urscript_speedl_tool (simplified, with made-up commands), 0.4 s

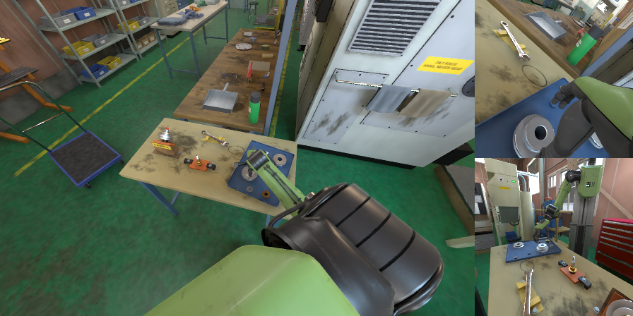R 66 676 448, 0 100 0, 5 0 100, 87, tips 15 -4 125, 24 98 125, 7 98 125, -10 40 66. Base. Head -32 54. Camera 1614, 0 80 59, 100 0 0

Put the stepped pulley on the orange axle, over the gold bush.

speedl(in_tool([0.000, 0.000, 0.033, 0.00, 0.01, -0.04]), a=5)
rq_move(48)
set_thumb([0.000, 0.010, 0.000])
set_index([-0.002, -0.013, 0.000])
set_middle([0.000, -0.013, 0.000])
set_ring([0.000, 0.000, 0.000])
set_base([0.000, 0.000, 0.000])
set_head([0.00, 0.00])
